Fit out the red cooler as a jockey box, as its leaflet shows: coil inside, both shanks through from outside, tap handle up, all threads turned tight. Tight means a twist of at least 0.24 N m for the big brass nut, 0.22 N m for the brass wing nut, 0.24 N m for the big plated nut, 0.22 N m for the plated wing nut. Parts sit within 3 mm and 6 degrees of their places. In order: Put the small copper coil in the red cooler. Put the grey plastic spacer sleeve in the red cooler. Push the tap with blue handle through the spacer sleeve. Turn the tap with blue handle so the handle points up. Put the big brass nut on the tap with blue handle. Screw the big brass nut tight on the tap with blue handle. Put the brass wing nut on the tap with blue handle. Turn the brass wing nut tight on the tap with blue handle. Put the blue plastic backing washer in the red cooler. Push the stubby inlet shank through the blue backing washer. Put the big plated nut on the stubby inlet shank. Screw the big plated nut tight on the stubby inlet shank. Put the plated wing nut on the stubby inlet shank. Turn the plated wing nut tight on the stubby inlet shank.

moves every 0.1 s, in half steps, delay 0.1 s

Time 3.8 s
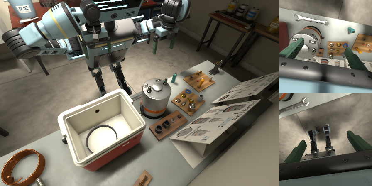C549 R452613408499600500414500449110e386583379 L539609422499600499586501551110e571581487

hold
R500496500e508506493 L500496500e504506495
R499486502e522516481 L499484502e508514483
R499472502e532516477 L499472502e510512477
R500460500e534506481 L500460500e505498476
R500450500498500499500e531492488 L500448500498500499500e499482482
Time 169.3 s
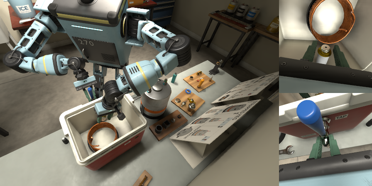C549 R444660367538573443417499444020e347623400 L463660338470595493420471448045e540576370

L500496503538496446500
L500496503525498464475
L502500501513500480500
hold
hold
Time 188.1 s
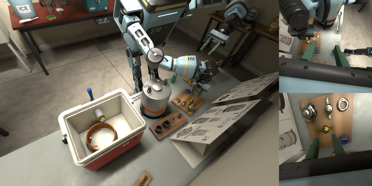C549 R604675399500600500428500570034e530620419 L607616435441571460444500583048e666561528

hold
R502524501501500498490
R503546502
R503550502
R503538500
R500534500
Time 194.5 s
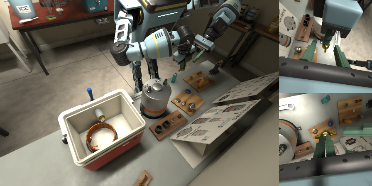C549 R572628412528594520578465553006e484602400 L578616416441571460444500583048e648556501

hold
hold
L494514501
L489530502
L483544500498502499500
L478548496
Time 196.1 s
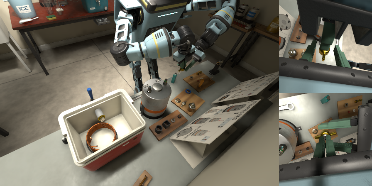C549 R572628412528594519578465552006e484602400 L570630413442571460445501583048e643562493

L500500500500500500466
hold
L500500500
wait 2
R500500500499500502518
hold
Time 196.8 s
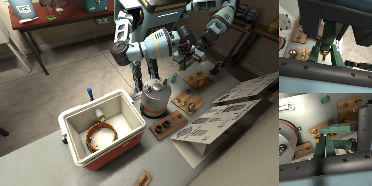C549 R572628412528594520578465552009e484602400 L570630413442571461445501583028e643562493

hold
hold
R497490498
R492474494
R486454489
R480436487
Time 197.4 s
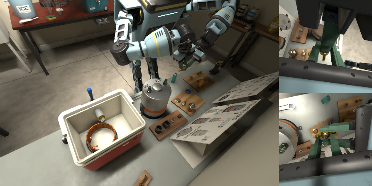C549 R571626411528594519578466553024e484600400 L570630413442571461445501583028e643562493

R470422480 L500480500
R459418472 L500442500
R445418464 L500414500
R432420457e449444504 L500406500e496456522
R435428457e448442506 L498426499e496466515
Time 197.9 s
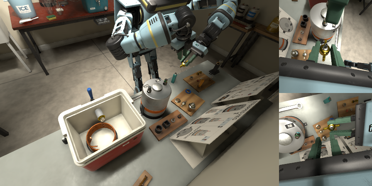C549 R562606405528594519578466552024e480591399 L571620413442571461445501583028e643557496

R448446466e458454509 L498466499e496484509
R468470479e472470507 L500496500
R488486489 L501500498499500502500
hold
R500500500
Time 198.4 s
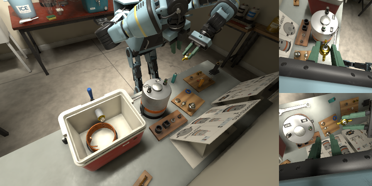C549 R550593397528594519578466552024e471580401 L570610413442571460445501583028e642552498

hold
hold
hold
L500498503
hold
hold
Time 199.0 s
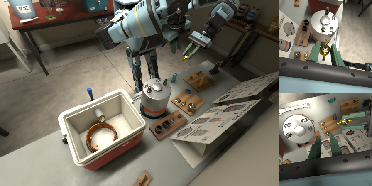C549 R550593397528594519578466552024e471580401 L570610413441571460445501583028e642552498

hold
B500499499
B501497497
B503494494
B504490490
B505487486
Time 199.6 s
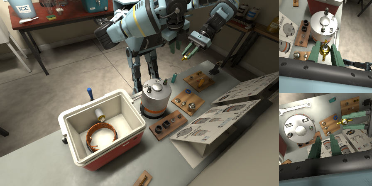C549 R548593396528594519579466552024e469580400 L569610412441571461445501584028e641552496

B506484483
B507481480
B508479477
B510476474
B511473471
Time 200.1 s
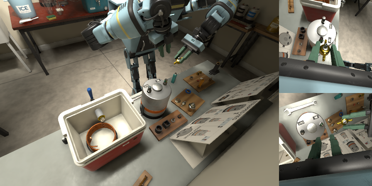C549 R534593387529594517582466546024e454580397 L555610402439571465451501587028e633552481

B511471469
B511469466
B512467464
B513465463
B514463461
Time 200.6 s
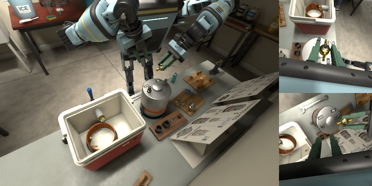C549 R506593374531594513587466536024e429580393 L529610386435571473462501593028e617552455

B514462460
B514461459
B514460458
B514460457
B515460457
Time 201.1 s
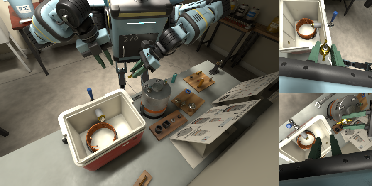C549 R469593362533594508591466522024e396580393 L494610370431571483477501597028e591552426

L500500500 B515460457
B514461458
B514461459
B514462460
B514464461
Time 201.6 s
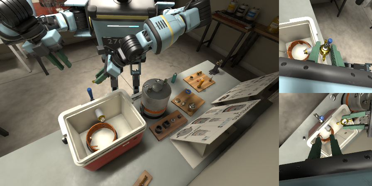C549 R430593357534594503594466507024e362580399 L455610360430571494493501600028e559552399

B513465462
B512466464
B512468466
B511471468
B510473471
